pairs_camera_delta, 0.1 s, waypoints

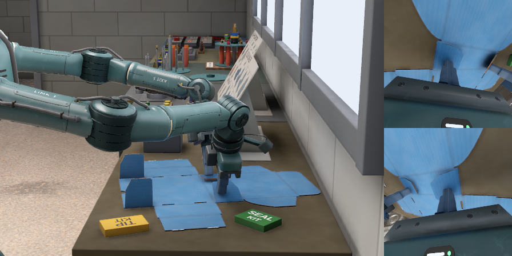R 68 137 1465, -7 81 58, 16 58 -80, 0. L 42 109 1621, 9 99 -13, 17 -15 -98, 0. Base. Camera 1305, 0 -97 -23

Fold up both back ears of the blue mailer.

R: position x=+2 y=-19 z=-15 rotation rx=+0.3 ry=-0.1 rz=-0.2 grip=+1 | L: position x=-1 y=+5 z=+2 rotation rx=+0.1 ry=+0.0 rz=+0.0 grip=+1 | base forward=+0 left=-1 turn_left=+0.0
